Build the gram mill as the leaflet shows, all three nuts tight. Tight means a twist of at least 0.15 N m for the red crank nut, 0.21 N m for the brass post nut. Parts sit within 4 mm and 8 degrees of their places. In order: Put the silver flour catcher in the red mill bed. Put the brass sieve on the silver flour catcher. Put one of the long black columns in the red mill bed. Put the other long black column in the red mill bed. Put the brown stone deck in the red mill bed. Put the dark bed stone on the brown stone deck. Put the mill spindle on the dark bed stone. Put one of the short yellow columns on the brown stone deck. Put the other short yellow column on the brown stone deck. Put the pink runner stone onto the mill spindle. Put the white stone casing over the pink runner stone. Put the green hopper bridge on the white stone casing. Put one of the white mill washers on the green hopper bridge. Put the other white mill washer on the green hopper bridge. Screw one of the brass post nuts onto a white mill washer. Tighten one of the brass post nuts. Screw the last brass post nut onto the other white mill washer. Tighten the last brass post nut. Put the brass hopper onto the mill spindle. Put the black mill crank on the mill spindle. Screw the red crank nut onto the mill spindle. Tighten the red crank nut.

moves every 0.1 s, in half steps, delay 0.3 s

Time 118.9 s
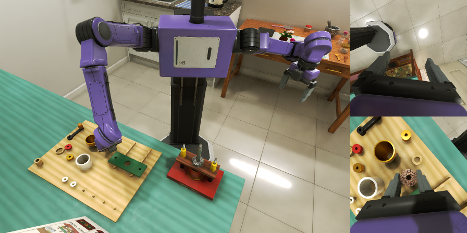C543 R425669388470587539580500560042e429558419 L621622423500600500550500413094e650606492

R601392464502422500500
R603396464502420502500e545444527
R609398462500418500500e539452527
R613404459500416500500e535460525
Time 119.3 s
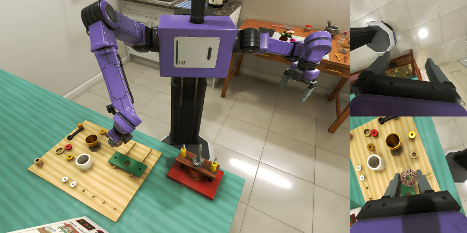C543 R439653383458587526553500585042e436547423 L621623423500600500550500413094e650606492

R619408457500412500500e534466521
R625416455500408500500e532474515
R631422453500406500500e528482509
R635432453500402500500e524492503
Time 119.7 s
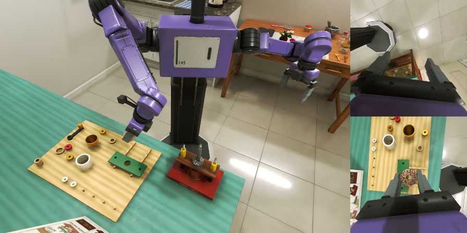C543 R455638377451587506513500599042e442540427 L621623423500600500550500413094e650606492

R639442453500402500500e520500496
R641454453498400500500e518510488
R645464453498400500500e516518480
R647476453498400498500e513528472
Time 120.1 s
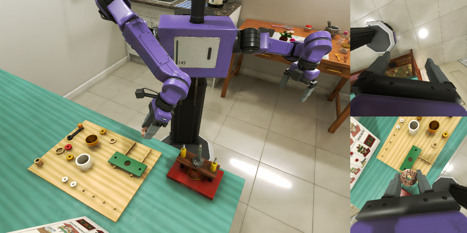C543 R475628370453587483464499593042e446538428 L621623423500600500550500413094e650606492

R647484455500400498500e511536466
R643490457500402498500e511542464
R635498461500406498500e511546462
R613508467498422498500e509544466
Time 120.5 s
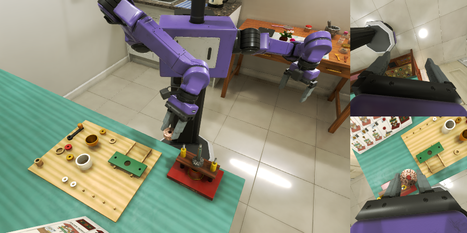C543 R496623363467587462423499564042e449541424 L621623423500600500550500413094e650606492

R587516476498440498500e507540470
R554516485498462498500
hold
R510506496
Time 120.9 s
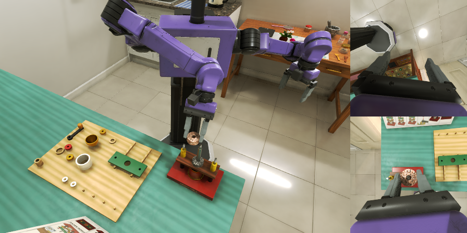C543 R513623358485587453404499530042e450546420 L621623423500600500550500413094e650606492

hold
hold
hold
hold
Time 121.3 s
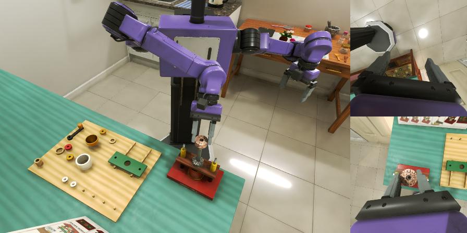C543 R518625357491586450402500517042e451550418 L621623423500600500550500413094e650606492

R500502500
R500504500
R500508500
R500510500
R500512500
R500514500
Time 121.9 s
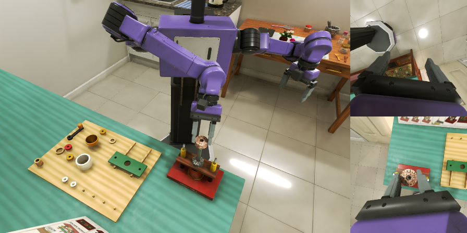C543 R518625357491586451402500517042e451550418 L621623423500600500550500413094e650606492

R500514502
R498514502
R498514502
R498514500
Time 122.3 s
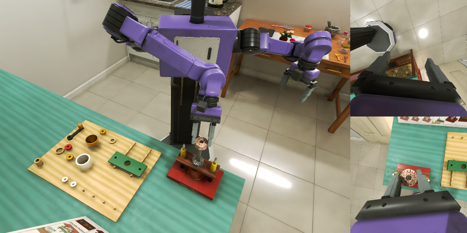C543 R518627357491586451402500517042e451550417 L621623423500600500550500413094e650606492

R500514500
R500514500
R500514500
R500514500
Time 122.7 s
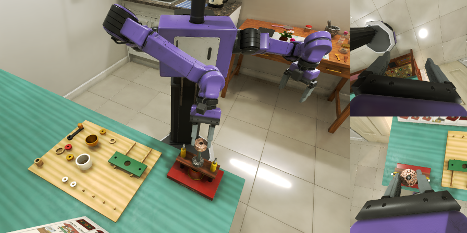C543 R518629357491586451402500517042e452551417 L621623423500600500550500413094e650606492

R500514500
R500514500
R500510500
hold
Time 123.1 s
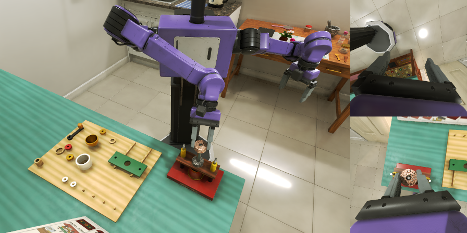C543 R518631357491586451402500517042e452552416 L621623423500600500550500413094e650606492

hold
hold
hold
R500518500
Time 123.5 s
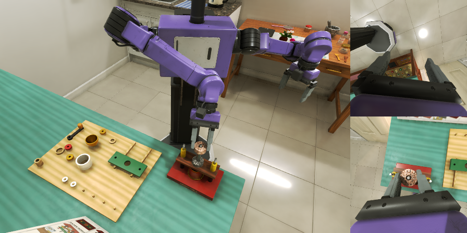C543 R518633357491586451402500517042e452552416 L621623423500600500550500413094e650606492

R500536500e504518490
R500558500e508528484
R500568500e510534482
R500570500
R500566502
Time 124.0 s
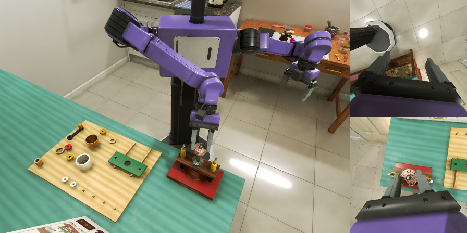C543 R518637357491587451402500518042e453554415 L621623423500600500550500413094e650606492

R500552502
R500540502
hold
R498512500500500500514
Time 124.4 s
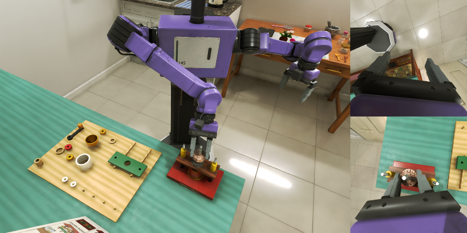C543 R518647357491587451402500518042e455559412 L621623423500600500550500413094e650606492

hold
hold
hold
hold
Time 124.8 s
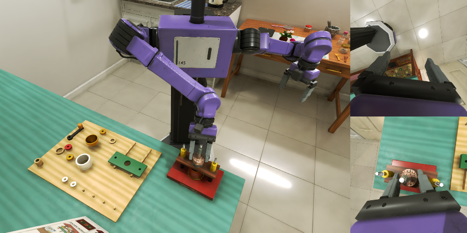C543 R518650357491586450402500518056e456560412 L621623423500600500550500413094e650606492

hold
R500478500
R500452500e488478510
R500414500e480464518
R500386502e477454525
R500366500e477446531
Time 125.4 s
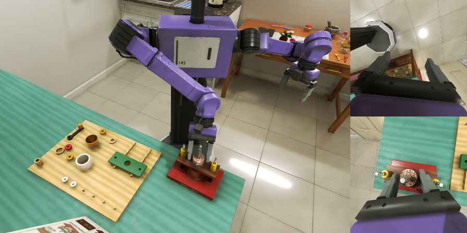C543 R518649357491586451402500518056e456560412 L621623423500600500550500413094e650606492

R494362502e475444535
R466382505500506500500e461450535
R434412507500512500500
R404454510502516500500
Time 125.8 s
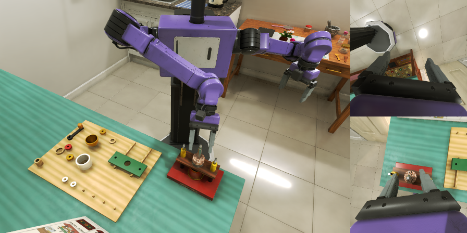C543 R518630357491586450402500517056e452552416 L621623423500600500550500413094e650606492

R388490510502518500524
R384516511502518500500e425496526
R388532512500520502500e429504524
R394536512500518502500
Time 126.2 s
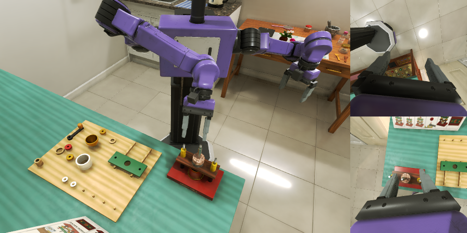C543 R507620358489586451403501523074e442546422 L621623423500600500550500413094e650606492

R398540512500518502500
R402540510500516500500
R404540510500516500500
R408540510500516500500e444518519
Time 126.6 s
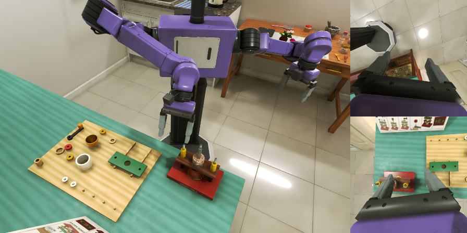C543 R493624359484586452405500531080e434546424 L621623423500600500550500413094e650606492

R408540512502516500500e444520519
R410540510502516500500e444522519
R408540510500516500500e446524521
R410540510500516502500e449524523
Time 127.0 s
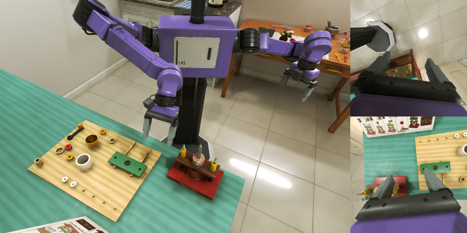C543 R477630361480586454408500540080e423549428 L621622423500600500550500413094e650606492

R410540512500516502500
R410540512500516502500
R408540510500516500500
R408540510500514500500
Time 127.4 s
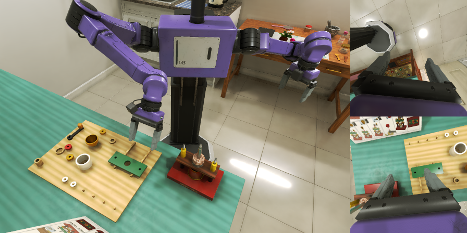C543 R465635362477587455411500546080e417552431 L621623423500600500550500413094e650606492

R410540510500514500500
R410540512500514500500e453534531
R410540510500516500500e455536531
R408540510500516500500e455538533
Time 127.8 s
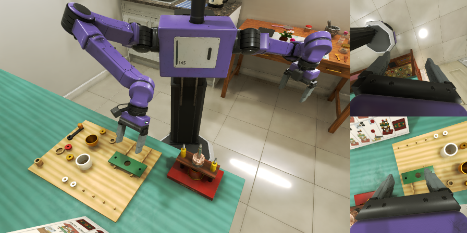C543 R450642364473587458416500554080e408556436 L621623423500600500550500413094e650606492

R408540510500516500500e459536533
R408542512500516502500e461536533
R410540512500516502500
R410540512500516502500
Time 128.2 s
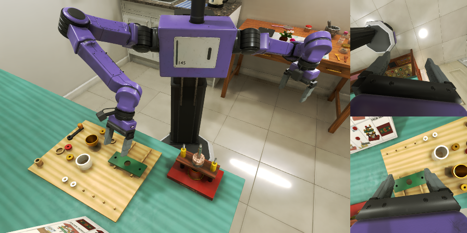C543 R439647365471587460419500559080e403560440 L621623423500600500550500413094e650606492

R410540510500514500500
R410540510500514500500
R410540510500514500500
R410540512500516500500e475536533
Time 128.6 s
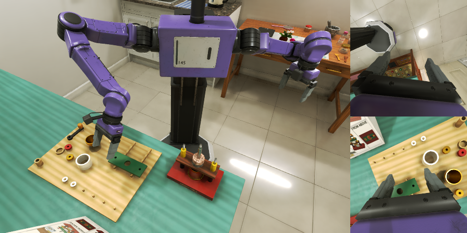C543 R424654367467587462425500566080e396566446 L621623423500600500550500413094e650606492

R410540512500516500500e477536531
R416536510500514500500e481534526
R426532510500512500500e484528522
R448522507e490520514
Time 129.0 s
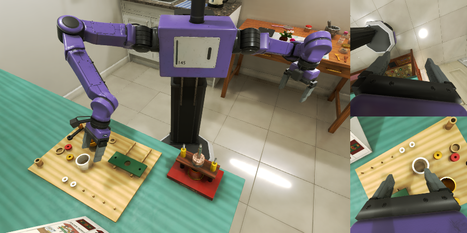C543 R410660368464587465430500572080e392572451 L621623423500600500550500413094e650606492

Re494510510
R488504502500502502500
hold
R500500500
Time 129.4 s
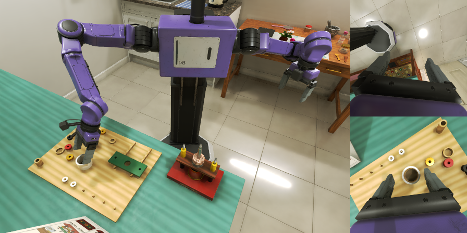C543 R401664369463587467434500575080e390575454 L621622423500600500550500413094e650606492

hold
R500504500
R500516500
R500530500
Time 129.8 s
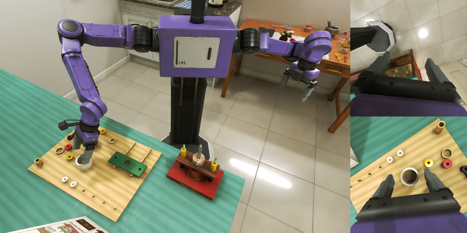C543 R401664369462586467434500575080e391575453 L621623423500600500550500413094e650606492

R502542500
R502548502
R500544502
R500538502
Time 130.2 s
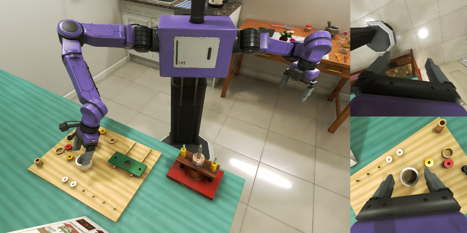C543 R401667369462586467434500575080e391575451 L621622423500600500550500413094e650606492

R500526502
hold
hold
R500502500500500498460
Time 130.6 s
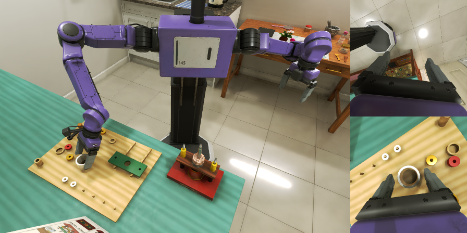C543 R401674370462586467434500575080e393575448 L621622423500600500550500413094e650606492

R500500500500500500460
R500500500500500500460
R500500500500500500490
R500500500500500500490
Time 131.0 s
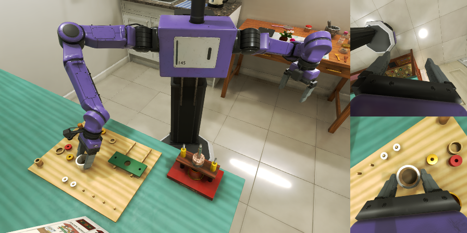C543 R401674370462587467434500575057e393576448 L621623423500600500550500413094e650606492

R500500500500500500490
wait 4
R510480498e496498508
R524458497500498500500e496492512
R556434493500496500500e500480508
R586422490500492500500
R612418488500490500500
R628420487500490500500
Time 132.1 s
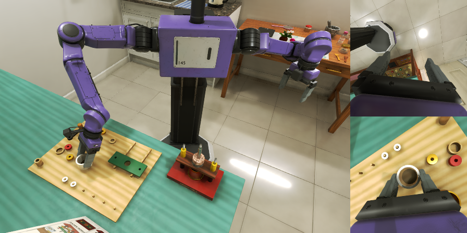C543 R402671369462587467434500575057e392575449 L621622423500600500550500413094e650606492

R636424487500488500500e547442451
R638428487500488500500e555442447
R640432487500488500500e563444443
R642434487500488500500e571444442
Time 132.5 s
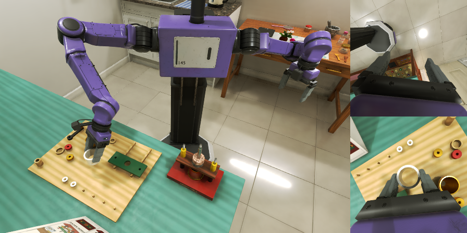C543 R418660368464586465431500572057e397567444 L621623423500600500550500413094e650606492

R644434487502488500500e577446444
R644434485500486500500e581448448
R644434485500486498500e585452452
R642434487500486498500e587454456
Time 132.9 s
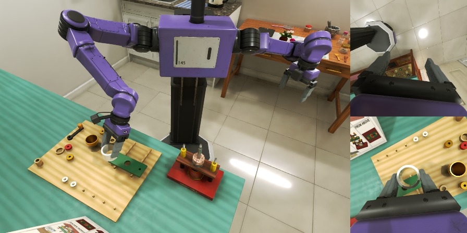C543 R436651366466586463427500568057e404561438 L621622423500600500550500413094e650606492

R642434487500488498500e591458460
R642434487500488500500e593462464
R642434487500488500500e595468466
R644434487500488500500
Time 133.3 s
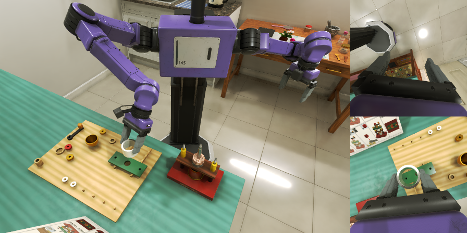C543 R460640363468586461422500563057e419552429 L621623423500600500550500413094e650606492

R642436487500488500500
R640438487500486498500
R638444487500486498500e596488480
R634448487500488498500e594496480
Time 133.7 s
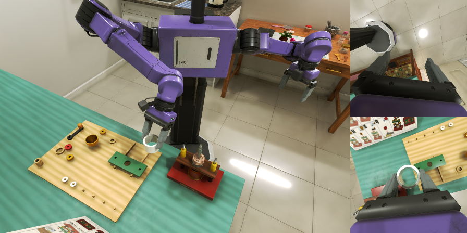C543 R480630361470586459419500558057e434547424 L621623423500600500550500413094e650606492

R630458487500488500500e594504480
R622468489500490500500e592508482
R604492492500490500500
R580512494
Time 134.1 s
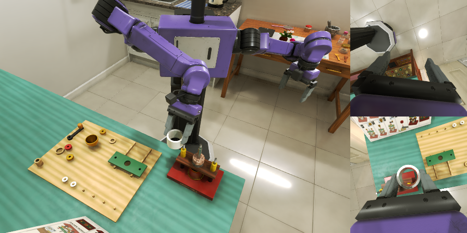C543 R501622359473587458415500553057e448545421 L621623423500600500550500413094e650606492

R548518495
R524514497
R508508498498498498500
R502502500
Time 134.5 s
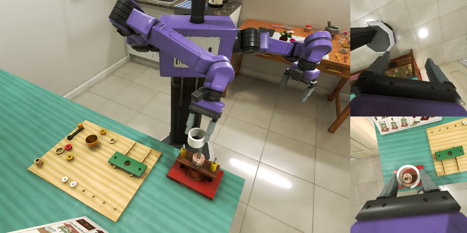C543 R516620358475587457413499549057e459548419 L621623423500600500550500413094e650606492

hold
hold
R500518500
R498538500
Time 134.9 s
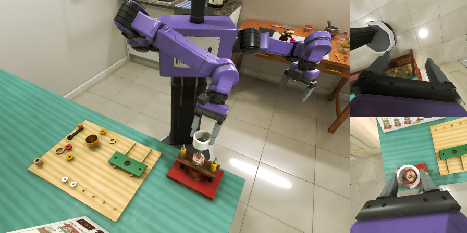C543 R518622357476587456412500548057e460548418 L621623423500600500550500413094e650606492

R498558500
R498568500
R500572502e510532482
R500572502e510534482
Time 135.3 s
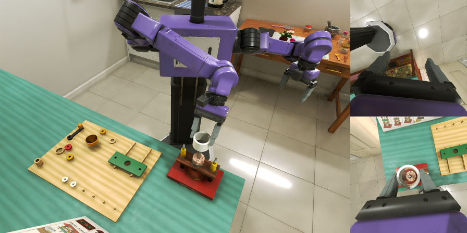C543 R518625357476586456412500548057e461549418 L621623423500600500550500413094e650606492

R500566502e508532484
R500554500e508528486
R500536500
hold
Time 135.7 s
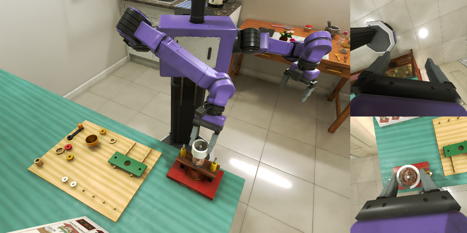C543 R518636357476587456412500548057e462554415 L621623423500600500550500413094e650606492

hold
R500502502
hold
hold
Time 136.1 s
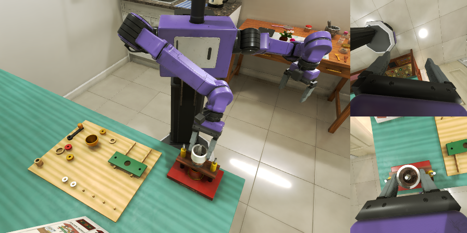C543 R518641357476587456412500548057e463556414 L621623423500600500550500413094e650606492

R500500500
R500502500
R500506500
R500510500
R500512500
R500514500
R500514500
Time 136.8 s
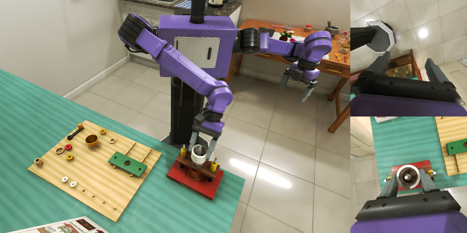C543 R518641357476587456412500548057e463557414 L621623423500600500550500413094e650606492

R500514500
R498514500
R498514502
R498516502
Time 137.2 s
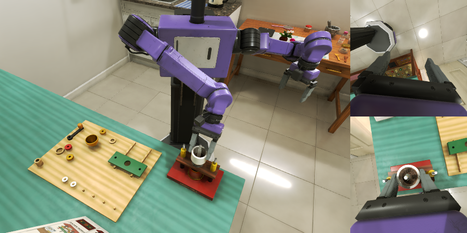C543 R518643357476587456412500548057e464557413 L621623423500600500550500413094e650606492

R500516502
R500514500
R500514500
R500514500
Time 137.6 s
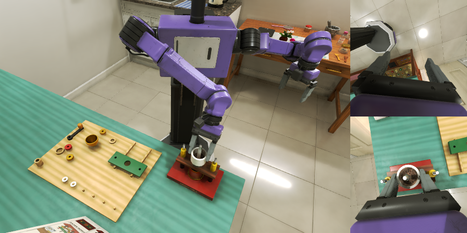C543 R518646357476587456412500548057e464558413 L621623423500600500550500413094e650606492

R500514500
R500514500
R500514500
R500512502
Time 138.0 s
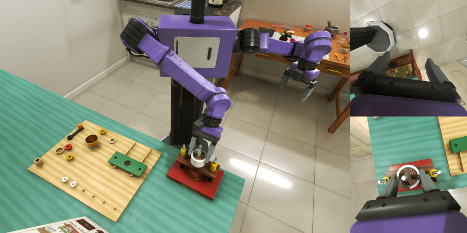C543 R518648357476587456412500548057e465559412 L621623423500600500550500413094e650606492

hold
R500504502500500500510
R500502500500500500509
hold
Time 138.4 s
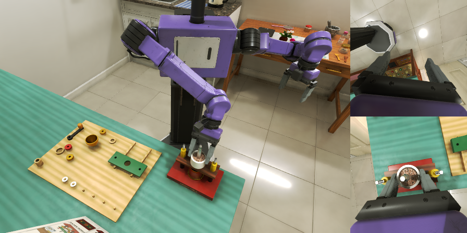C543 R518650357476587456412500548057e465560412 L621623423500600500550500413094e650606492

hold
hold
hold
R498470500
R492436500502504500500e482472510
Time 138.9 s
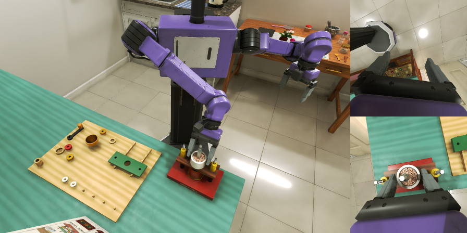C543 R518650357476587456412500548066e465560412 L621623423500600500550500413094e650606492

R478398496504512498500e468454519
R456380493508524496512e457450523
R422390484512544492500e447454523
R391414478516560488500e438468517
R365454475520576482500
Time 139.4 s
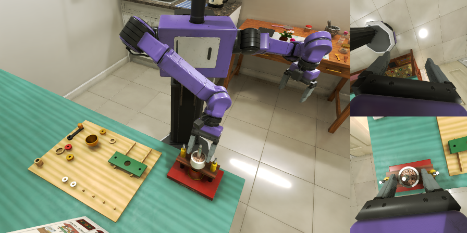C543 R517642357475587457414500551068e462555414 L621623423500600500550500413094e650606492

R353490475520584478500
R348522483519590474500
R348542495515592474500e414518504
R354558511513590472500e404522510
